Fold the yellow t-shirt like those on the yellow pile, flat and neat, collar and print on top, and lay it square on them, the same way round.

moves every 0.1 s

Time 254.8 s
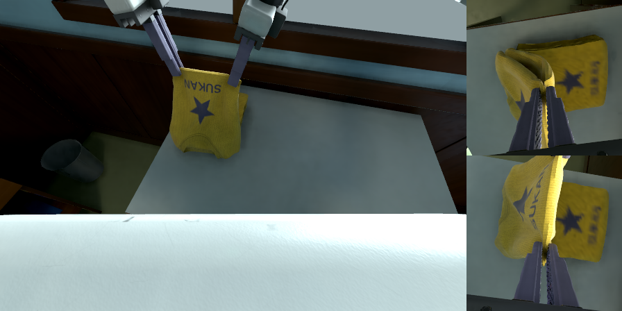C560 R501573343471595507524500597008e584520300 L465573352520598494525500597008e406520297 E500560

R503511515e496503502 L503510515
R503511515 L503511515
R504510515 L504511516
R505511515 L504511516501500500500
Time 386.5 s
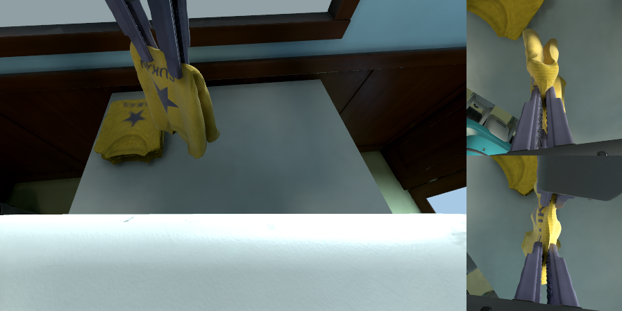C560 R476551321486598510556500583007e557507300 L462551331515598489556501583007e400505287 E500560

R499497519500488500500 L494497512501488500500
R499498518500489500500 L495498511501488500500
R499499516501489500500 L496499511500489500500e502495499
R499499515501490500500 L497499510500490500500e503496500
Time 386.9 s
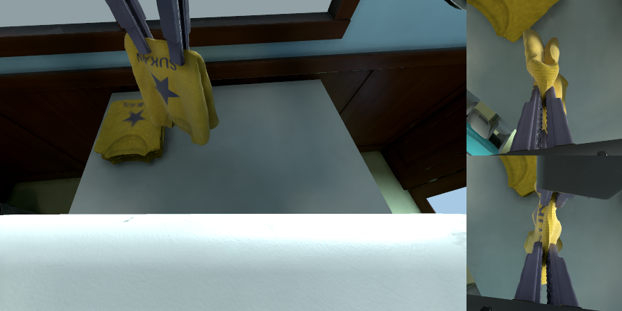C560 R476550328484598507540500591007e554508300 L459550336516598492541501591007e400504287 E500560

R499498515500491500500 L498499509500491500500e502498501
R499499513500492500500 L498499508500492500500
R500500508501495500500 L499500505500495500500
hold
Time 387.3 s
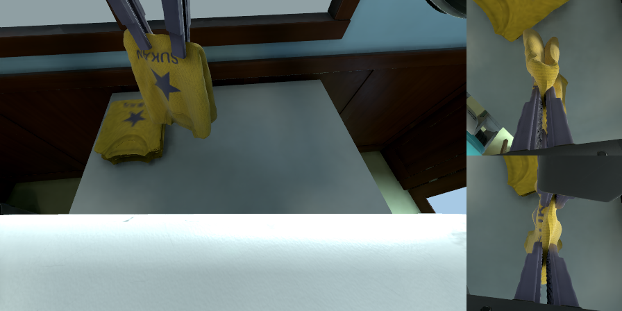C560 R476550333484598505531500595007e551509300 L459550339517598493532501595007e401503287 E500560

L500500500
hold
hold
hold
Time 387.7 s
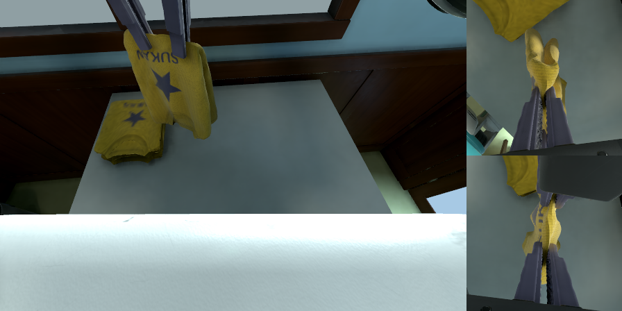C560 R476550333484598506532500595007e552509300 L459550339517598493532501595007e401503287 E500560

hold
B500500504
B500500515
B500500531
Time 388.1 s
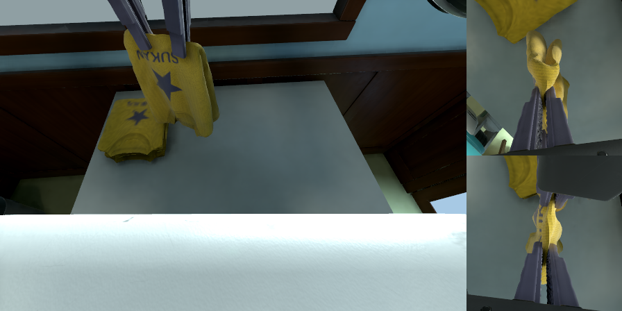C560 R476550333483598506532500595007e552509300 L459550339517598493532501595007e401503289 E500560

R498500499 L498500500500499500500 B500500546
B500500557
B500500564
R499500500 L499499499 B500500567
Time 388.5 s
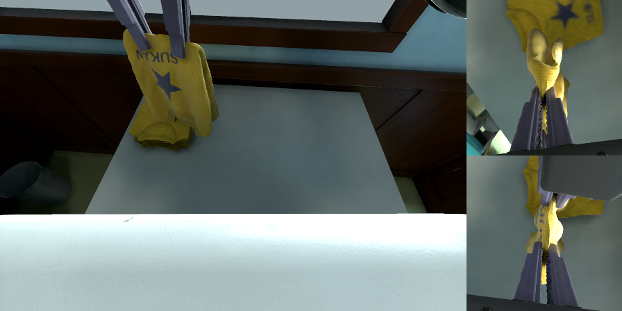C560 R476550333484598506532500595007e554509299 L458550339517598493532501595007e403503290 E500560

B500500565
B500500560
L501500500 B500500551
B500500538
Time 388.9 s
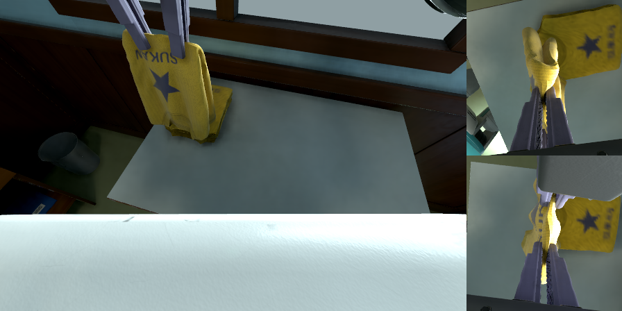C560 R475550333484599506532499595007e552509300 L458550339517598493532501595007e402504289 E500560

R501500500 B500500523
R502500500500500501500 L502500500
L502500501
hold
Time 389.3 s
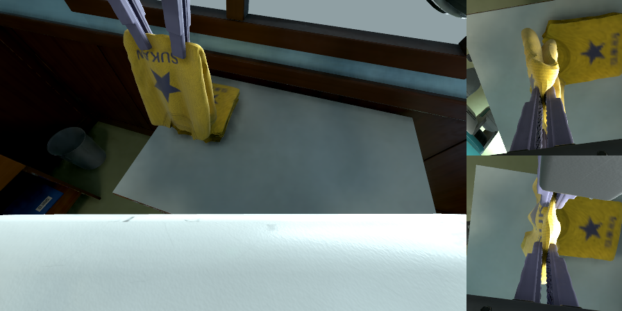C560 R476550333483598506532500595007e552509301 L459550339517598493532501595007e401503287 E500560

L500500500
hold
hold
hold
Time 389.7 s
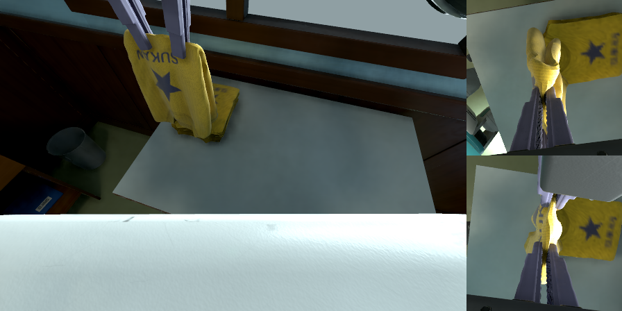C560 R476550333483598506532500595007e552509301 L459550339517598493532501595007e401503287 E500560

hold
hold
hold
hold
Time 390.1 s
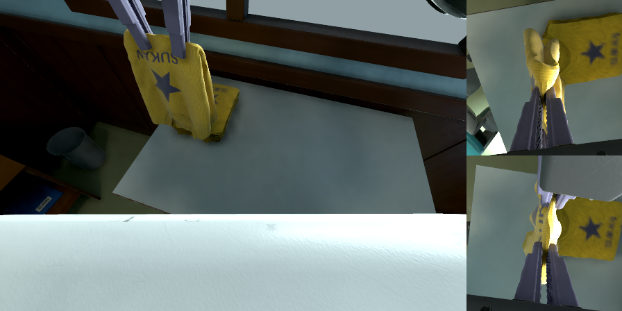C560 R476550333483598506532500595007e552509301 L459550339517598493532501595007e401503287 E500560

hold
hold
hold
hold
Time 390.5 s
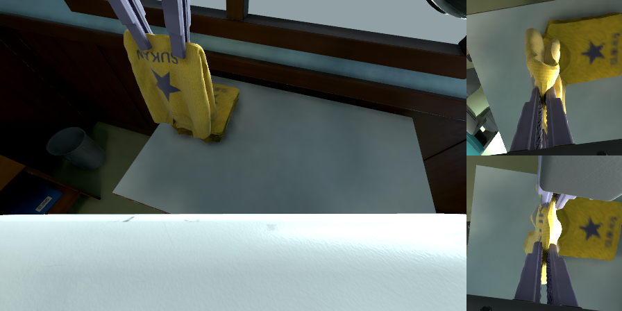C560 R476550333483598506532500595007e552509301 L459550339517598493532501595007e401503287 E500560

hold
hold
hold
hold
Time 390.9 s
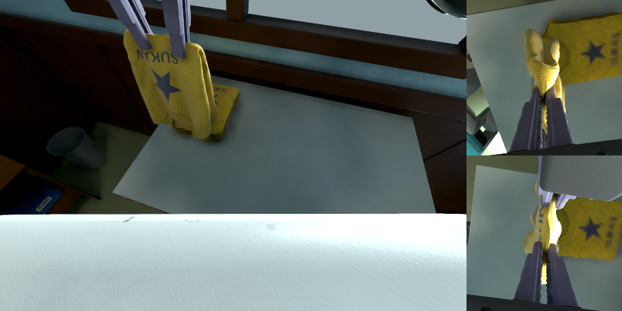C560 R476550333483598506532500595007e552509301 L459550339517598493532501595007e401503287 E500560

hold
hold
hold
hold
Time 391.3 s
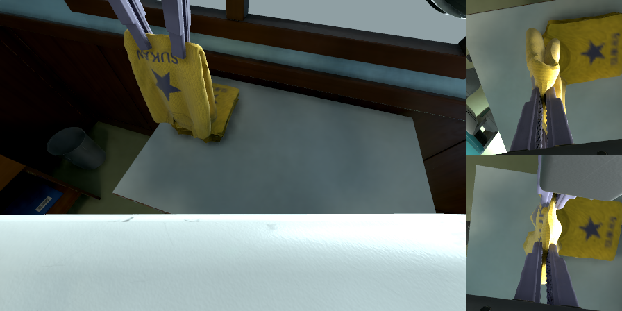C560 R476550333483598506532500595007e552509301 L459550339517598493532501595007e401503287 E500560

hold
hold
hold
hold
hold
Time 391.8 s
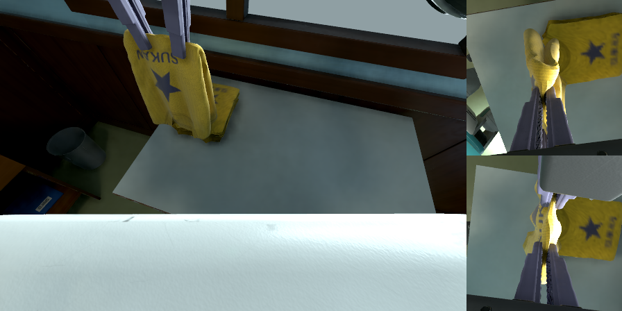C560 R476550333483598506532500595007e552509301 L459550339517598493532501595007e401503287 E500560

hold
hold
hold
hold
hold
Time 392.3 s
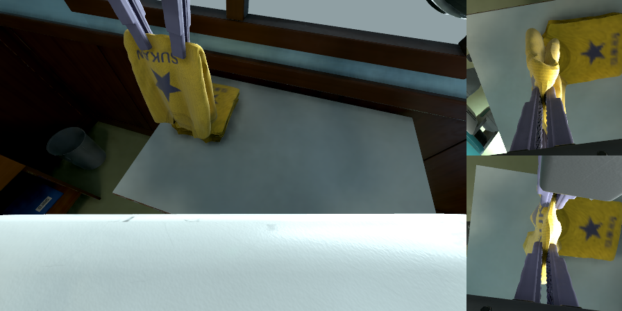C560 R476550333483598506532500595007e552509301 L459550339517598493532501595007e401503287 E500560

hold
hold
hold
hold
R500503498500499499500 L499503497501499501500
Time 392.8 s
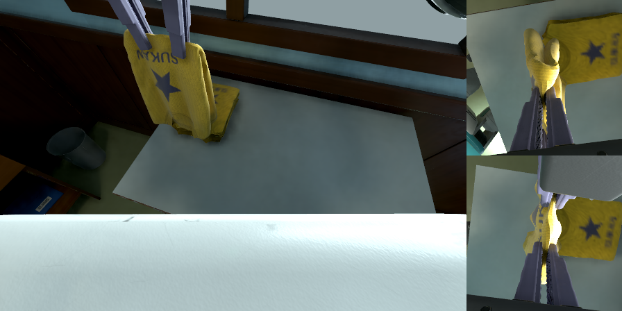C560 R476550333483598506532500595007e552509301 L459550339517598493532501595007e401503287 E500560

R499506495499499498500 L498506494502498502500
R498508493499499498500 L497507494
R499508493499499498500 L497508494501500502500
R499510493499500498500 L497511494
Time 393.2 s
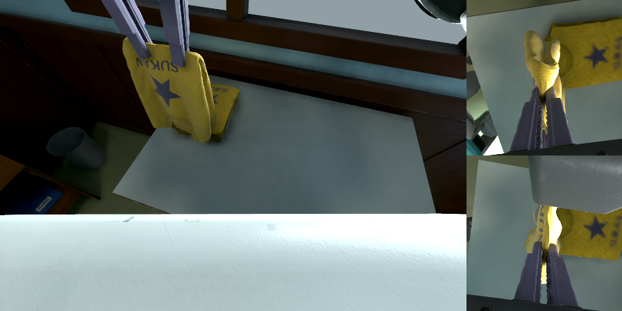C560 R475553330486599504530500595007e551510301 L458553336514599496531500595007e398504286 E500560

R499511493499500498500 L498511494500500502500
R499512495499500498500 L497512495500500502500
R499512496499500498500 L498512496501500502500
R499512496 L498512497501499502500
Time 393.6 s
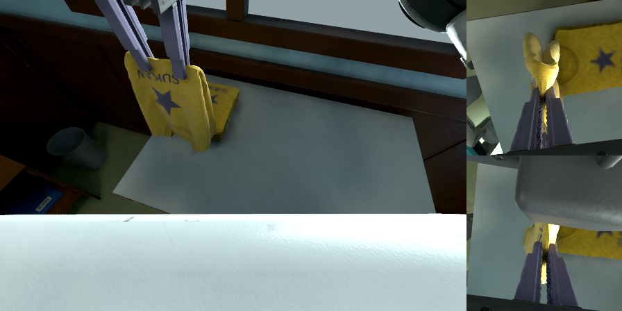C560 R475558328489599503530500595007e550513301 L457558334512599497531500595007e396506285 E500560

R500511497500500499500 L499511497
R501510498500500499500 L499510499500500501500
R500508499 L499508500
R500505500500500499500 L499505499500500501500
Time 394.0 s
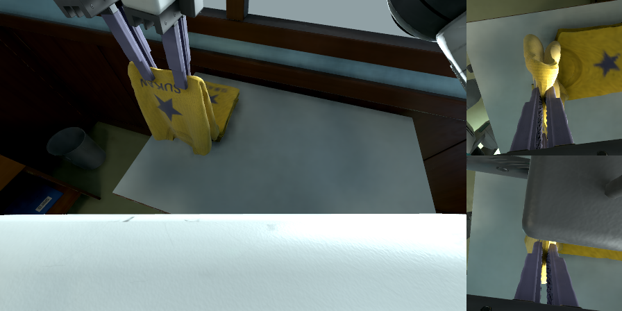C560 R475563327490599503530500595007e550515302 L457563333510599497530500595007e395508285 E500560

hold
hold
hold
hold
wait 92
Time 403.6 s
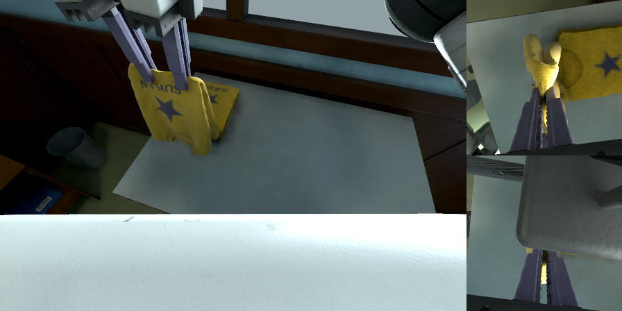C560 R474563327490599503530500595007e550515302 L456563333510599497530500595007e395508285 E500560

R502500504 L501499505
R504499509 L503499511e508496504
R505500513499500500500 L504500513
R505500514 L504500514
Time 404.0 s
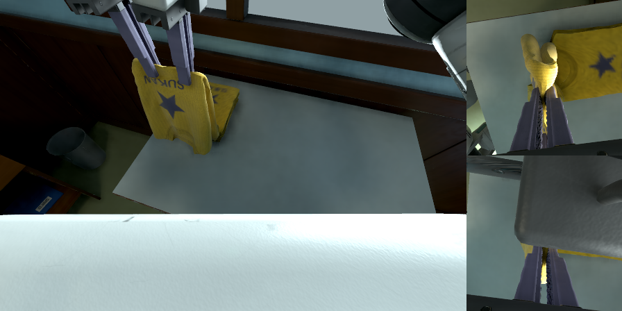C560 R476563331490599502530501595007e550515302 L458563337510599497530500595007e398507287 E500560

R505500514 L504500515
R506500516 L505501516
R506501517 L506501517
R506502518 L505501518
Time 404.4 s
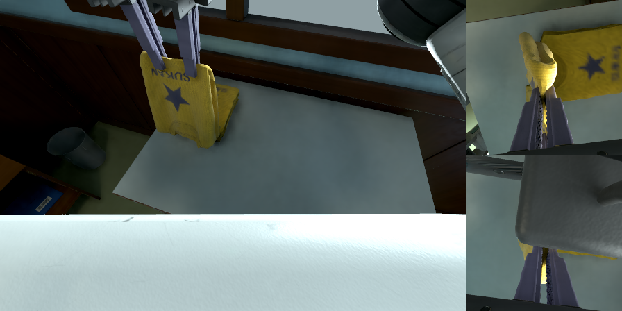C560 R478564339490599502530501595007e549516302 L460563344510599496531500595007e403507291 E500560

R506503519501500499500 L505503519501500500500
R506504519502500499500e496498499 L506505520502500500500
R507506520 L506505521
R507506521502500500500 L506506520502500500500
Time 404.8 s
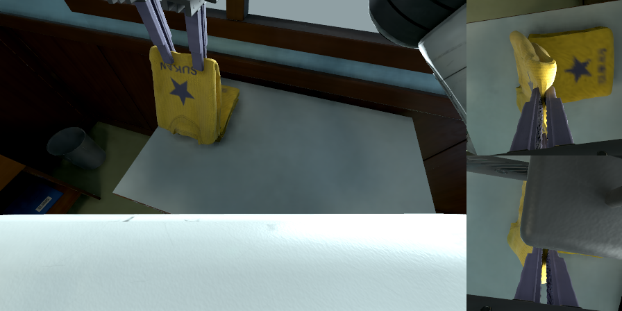C560 R481566347491600504530499595007e547516302 L463566353510599498531499595007e410509295 E500560

R507508521502500499500 L506508521503500500500
R506509520503500499500 L506509521503499499500e513503506
R506510520504500499500 L506511520504500499500
R507512521504500499500 L506512520505500499500
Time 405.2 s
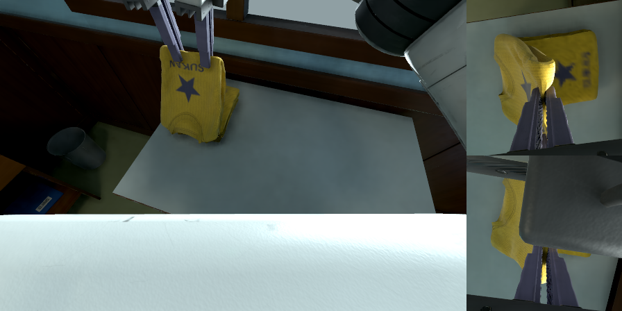C560 R484570356492599508530495595007e544518302 L466570362511599502531494595007e416511298 E500560

R507513520505500498500 L506513520505500499500
R506514519505500498500 L505514520505499499500
R506515518505500499500 L505514518505499499500
R506516518505500499500 L505515518505500498500
